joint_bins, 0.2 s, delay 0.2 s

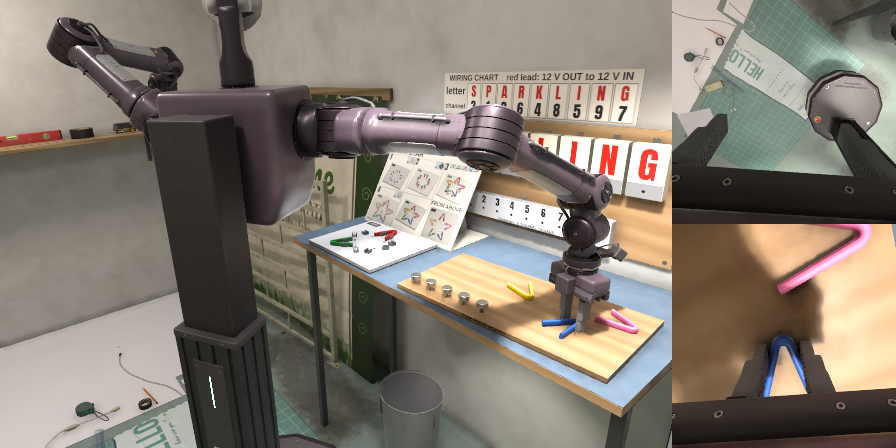R joints 82 108 -112 75 -61 9 -73, 182 -699 28, 0 0 -100, -74 -67 0, 31. L joints 16 134 -18 115 -73 40 107, 327 463 331, 0 0 -100, 0 -100 0, 110. Torso joints 803. Base. Camera -777 -601 571, 86 40 -33, 40 -91 -5

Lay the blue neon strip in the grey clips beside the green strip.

139 137 140 139 108 116 136 58 128 128 128 128 128 128 128 255 128 128 128 128
